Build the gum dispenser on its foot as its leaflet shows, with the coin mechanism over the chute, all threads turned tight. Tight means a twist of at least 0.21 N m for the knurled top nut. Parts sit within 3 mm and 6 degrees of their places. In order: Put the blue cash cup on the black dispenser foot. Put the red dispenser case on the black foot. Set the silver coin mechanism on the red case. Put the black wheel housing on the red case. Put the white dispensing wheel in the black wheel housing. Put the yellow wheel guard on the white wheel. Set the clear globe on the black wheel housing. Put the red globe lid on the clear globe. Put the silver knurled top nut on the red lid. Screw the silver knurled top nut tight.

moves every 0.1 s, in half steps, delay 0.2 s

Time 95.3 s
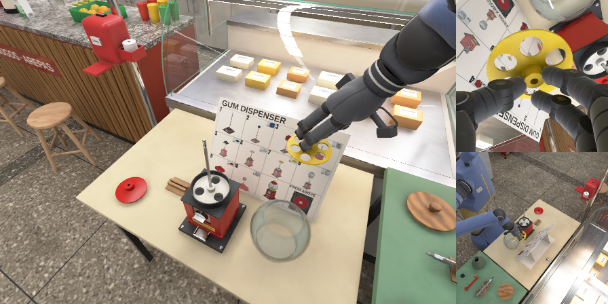C548 R544591348468591525413482453010t500482676i515520679m485510676e614527227

R401452487501528502500e478464529
R399458488501528502500e469450532
R396466491499530503500e460434533
R395474489498532501500e455438541
R395480489500532500500e452450552
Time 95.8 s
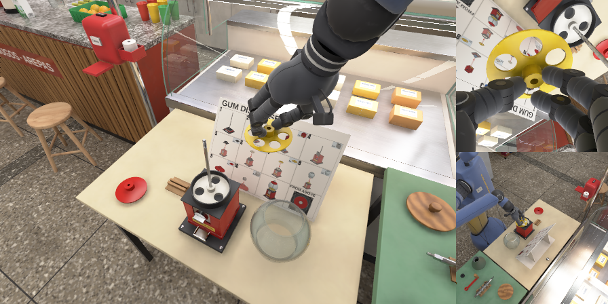C548 R519578345476591532404482478010t500482676i515520679m485509676e608515235

R402488491501530502500e451458555
R415496493501526502500e455466549
R432504493501520502500e464478542
R454510495500512500500
R473512494500508500500
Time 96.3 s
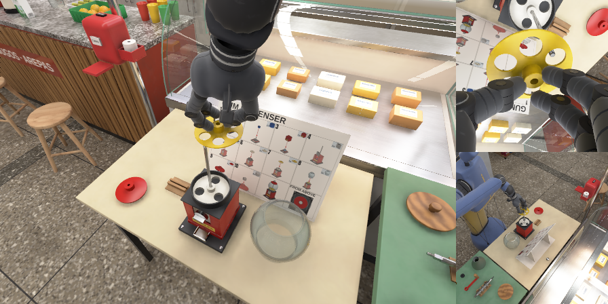C548 R493575343485592538402482506010t500482676i515520679m485509676e593499249

R486510496
R495506498
R497504499
hold
hold
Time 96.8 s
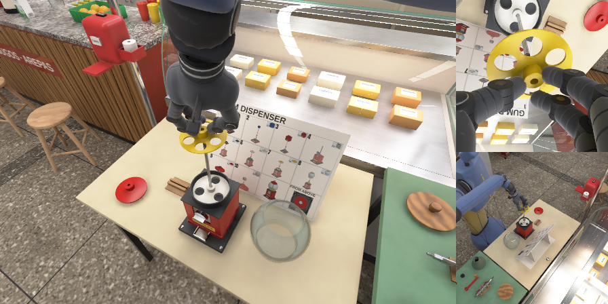C548 R487578343488592538403482513010t500482676i515520679m485509676e589497255

hold
R497498497499500503500i500490497
R499500496499500504500
R501502496499500504500
R501506496
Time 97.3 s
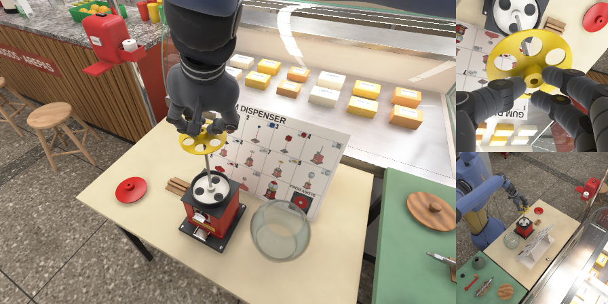C548 R486579343487592538403481513010t500482676i515520679m485509676e589498255

R497508499
R496508499
R497506499
R497508497
R497508497
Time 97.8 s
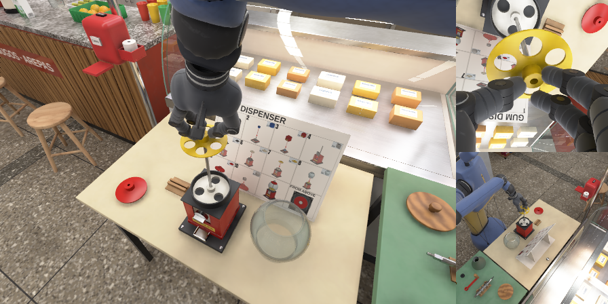C548 R487581343485591538403479513010t500482676i515519679m485509676e591500254

R497508499
R497506499
R497506499
R497508499
R497508499
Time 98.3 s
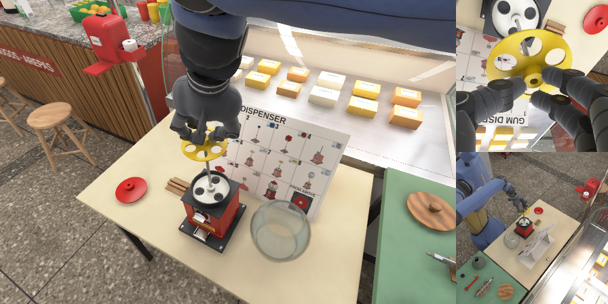C548 R487583343485591538403479513010t500482676i515519679m485509676e592502255

R497506497
R497506497
R497506499
Re504502494
hold
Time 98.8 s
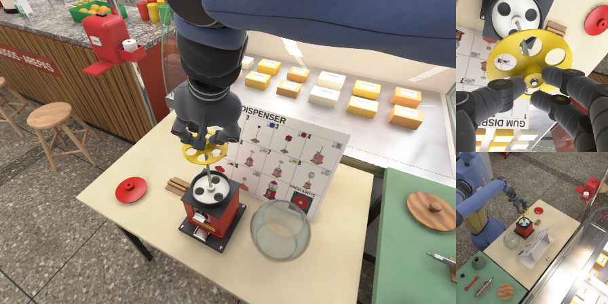C548 R487586342485591538403479513010t500482676i515519679m485509676e592503256

hold
hold
R497510499
R497528499
R497552497
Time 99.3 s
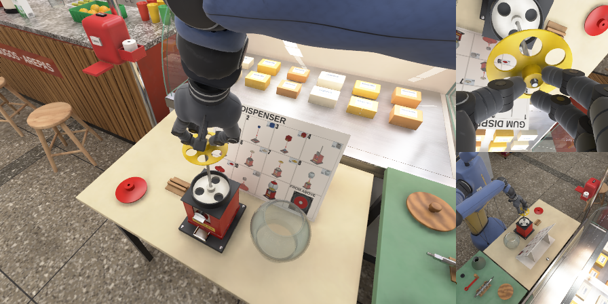C548 R487587343485591538403479513010t500482676i515519679m485509676e592502255

R497570497
R497580499e512542517
R497584499e512544517
R497586497e512552521
R497582497e513552519
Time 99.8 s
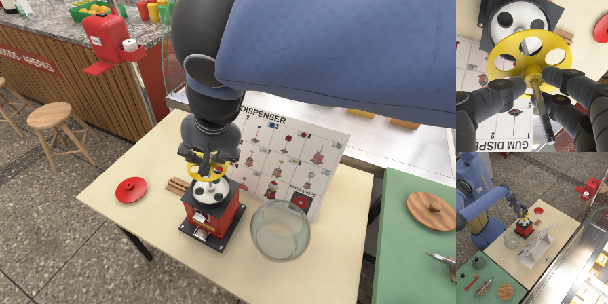C548 R487602343485592537403479513010t500482676i515519679m485509676e593510260

R499568498t500505499i500490496e513544513
R499554498
R497532497
R497514497
R497504499
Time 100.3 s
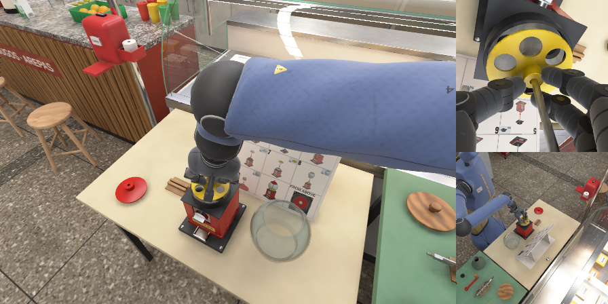C548 R487624342485592537403479513010t500481677i515519678m485509676e594521266

R497500499
Rt500505498i500491497
hold
Rt500504499i500493498
Rt500501500i500498499
Rt500499500i500501500m500501500
Rt500498500i500502500m500503500
Rt500496500i500503500m500504500
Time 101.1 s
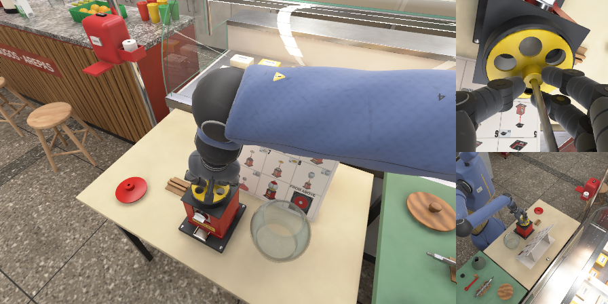C548 R487625342485591538403479513011t500481677i515519678m485509676e595522267

Rt500495500i500504500m500505500
Rt500494500i500504500m500509501
Rt500494500i500501499m500509501
Rm500508502
Rt500496501i500499500
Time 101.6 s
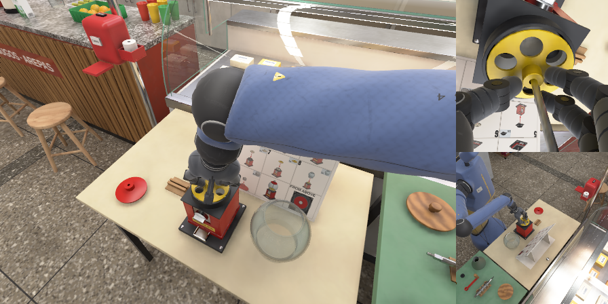C548 R487625342485591538403479513018t500478676i515523678m485514676e594522267

R497496499
Rt500498501
R497494499
hold
Rt500501500
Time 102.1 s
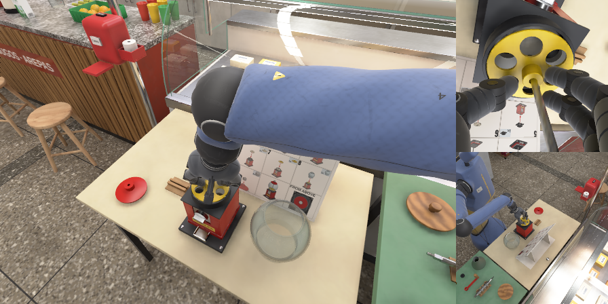C548 R487624342485591538403479513028t500473677i515524678m485523678e594522266

Rt500502500
hold
hold
R496490495t500493500i500508500m500508500
R496482493t500484500i500516500m500517500
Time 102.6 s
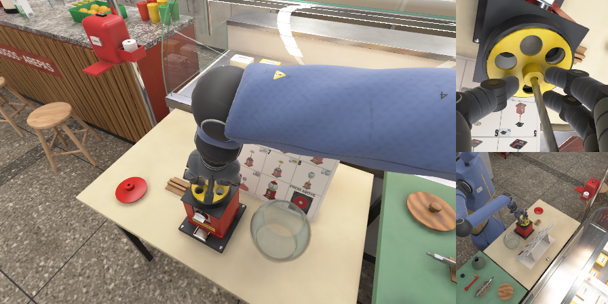C548 R487624342485591538403479513027t500474677i515523678m485523678e594522266

R497474484499498498500t500477500i500523500m500524500
R497468473497494499500t500474500i500526500m500527500
R502464463497492497500t500474500i500528500m500527500e512480468
R513464458496490495500t500473499i500528499m500528499e516480461
R530472452494484494500t500476500i500525500m500525500e525490449
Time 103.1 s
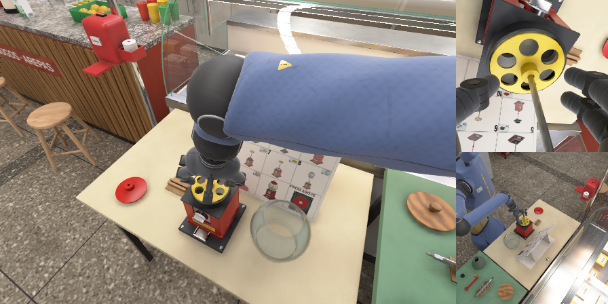C548 R486619339485592537403479511071t500452677i515545679m485546679e595520264

R546484450493480492500t500473499i500526499m500527499
R565494455492480490500t500482500i500515500m500515500
R579504458492480488500t500491500i500511500m500511500
R588510466492480488500t500496500i500504500m500504500e548526424
R595512468492480488500t500498500e544528424
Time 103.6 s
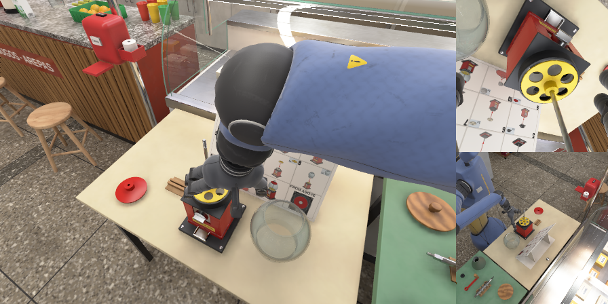C548 R499614326486594530401487495152t500410677i515587678m485587678e602517250

R595512468494480487500t500499500e540532425
R591512469494480489500t500501500e534530427
R580512475494482489500e524508435
R567514479495486491500e514500449
R547514484497490491500
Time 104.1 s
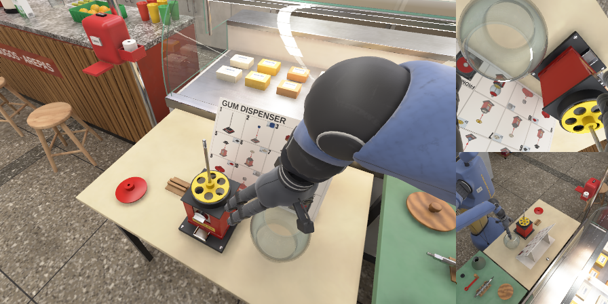C548 R524618317489597522403495477152t500408677i515590678m485591678e613525230

R534512488497494492500
R519510494499496496500
R505508496
R499504498
hold
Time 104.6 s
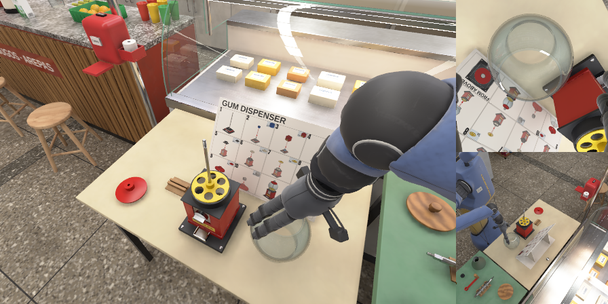C548 R535622314492598520405499469152t500408677i515590678m485591678e616526221

R497496499
hold
Ri500501500
Rt500495497i500505497m500505497
Rt500486491i500514492m500514492
Rt500477484i500522486m500522486
Rt500478483i500523485m500523485
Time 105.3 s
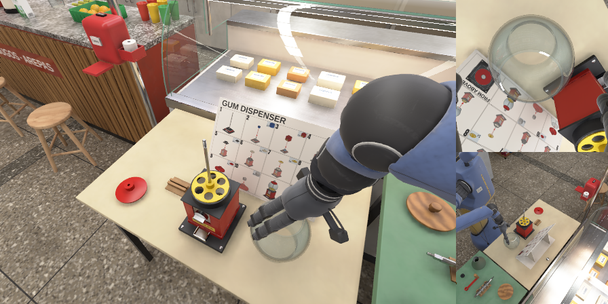C548 R535623314493598520405499470152t500407676i515591678m485591678e616527221

Rt500484487
Rt500493494i500508494m500508494
hold
hold
R496508501t500507506i500496502m500496502
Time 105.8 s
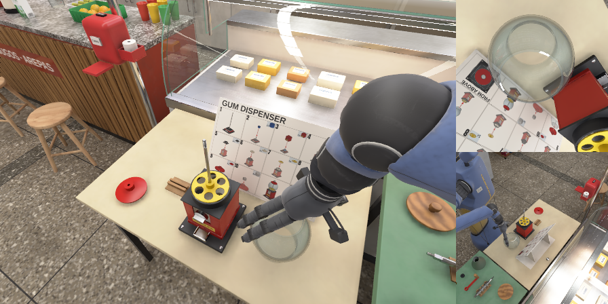C548 R535623314493598520405499470152t500381657i515616662m485617662e616527221

R495520504t500515512i500488508m500487508
R496538506t500515512i500488508
R494552508502502499500t500507505i500489507m500489507e499520517
R495558510t500504503i500493505e498520520
R493558511502500499500t500502501i500497501m500499500
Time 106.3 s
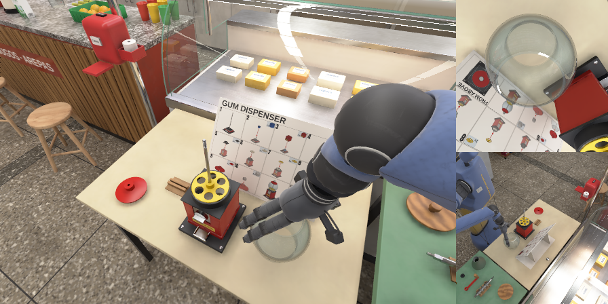C548 R534626315493598519405499470152t500390665i515611665m485611665e616529224

R495558510t500505503i500497501m500499500
R494552508t500501501i500499501m500501500
R496544506t500503502i500497502m500498502
R496534506t500504502i500495503m500496503
R495522504t500499500i500501500m500501500e498508507
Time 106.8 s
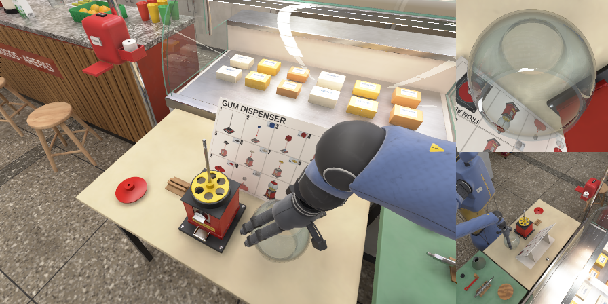C548 R534642318493598520405499470152t500398670i515602670m485604669e615534230

R496512501t500497498i500502499m500500501e499504503
hold
hold
Rm500499500
hold
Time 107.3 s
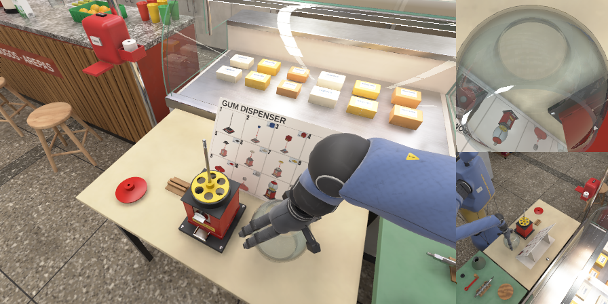C548 R533650320493598520405499470152t500397670i515601671m485603671e615536233

R497498499t500503502i500497502m500493504
Rt500504503i500496503m500494504
Ri500496503
Rt500504503i500495503m500494503
Rt500505503i500494503m500494503
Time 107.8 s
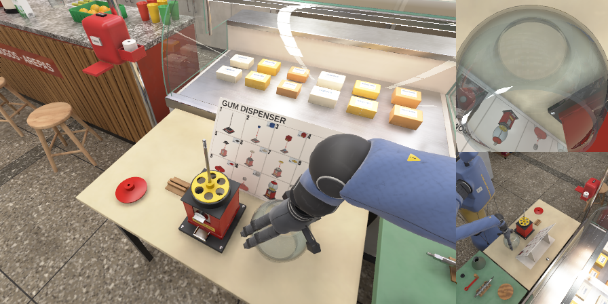C548 R533650320493598520405499470152t500399671i515599673m485597674e615536233

Rt500505503i500495503m500494503
Rt500505503i500496503m500496502
Ri500496502m500496501
Rt500500499i500494501m500495500
Rt500499499i500493501m500498500
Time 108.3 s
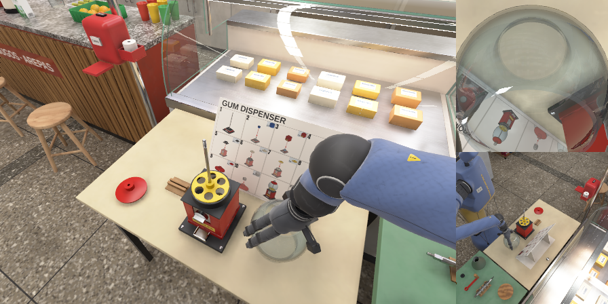C548 R533650320493598520405499470152t500405675i515593677m485590678e615536233

Ri500497500m500501500
Rt500512505i500495502m500494502
Rt500523509i500488505m500484505
Rt500531509i500480506m500478506
Rt500528508i500479506m500478506
Rt500528507i500478505m500476505
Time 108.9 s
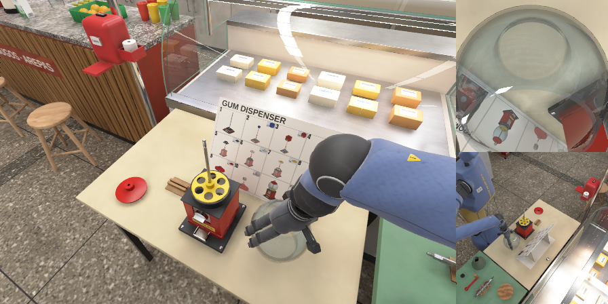C548 R533650320493598520405499470152t500407676i515588678m485587678e615536233

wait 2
R497494499
R497486499
R494472500500502500500
R489456499500504500500
R484436501500506500500
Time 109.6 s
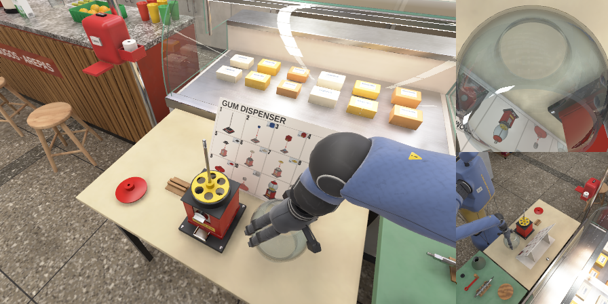C548 R533648320493598520404500470152t500409677i515587678m485587678e615536233

R476422504500510500500e487460505
R468412505499514498500e481448513
R462404507499516498500e478444516
R458400508500518500500e472442518
R458396508500520500500e470438517
